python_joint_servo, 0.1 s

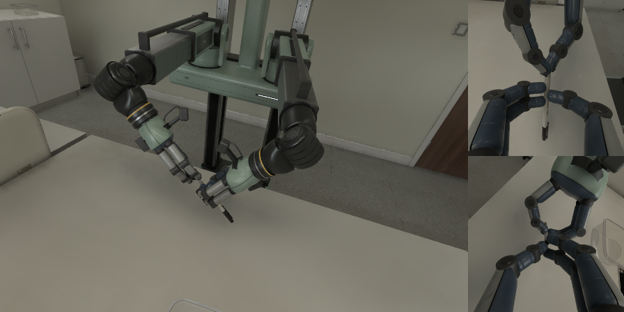R joints -7 89 237 45 -84 -27, 702 87 142, 0 71 -71, 85 37 37, 0, tips 0 -6 144, 12 9 147, -12 1 144. L joints 11 86 244 44 -95 -10, 701 122 110, 0 -71 -71, -100 0 0, 1, tips 0 10 129, 12 -8 131, -12 -7 132. Torso joints 572. Camera 1103 271 502, -81 -19 -56, -31 94 13
right.servo_j([-0.129, 1.545, 0.237, 0.783, -1.459, -0.473])
right.gripper.move(0.000)
right.move_thumb(0.000, -0.006, 0.144)
right.move_index(0.012, 0.009, 0.147)
right.move_middle(-0.012, 0.001, 0.144)
left.servo_j([0.189, 1.497, 0.244, 0.773, -1.652, -0.183])
left.gripper.move(0.001)
left.move_thumb(0.000, 0.010, 0.129)
left.move_index(0.012, -0.008, 0.131)
left.move_middle(-0.012, -0.007, 0.132)
torso.move(0.572)

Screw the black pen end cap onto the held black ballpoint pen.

right.servo_j([-0.128, 1.544, 0.235, 0.787, -1.462, 0.159])
right.move_thumb(0.000, 0.008, 0.138)
right.move_index(0.012, -0.005, 0.141)
right.move_middle(-0.012, -0.004, 0.141)
left.servo_j([0.189, 1.497, 0.244, 0.771, -1.652, -0.185])
left.gripper.move(0.000)
left.move_thumb(0.000, -0.003, 0.120)
left.move_index(0.012, 0.004, 0.124)
left.move_middle(-0.012, 0.004, 0.125)
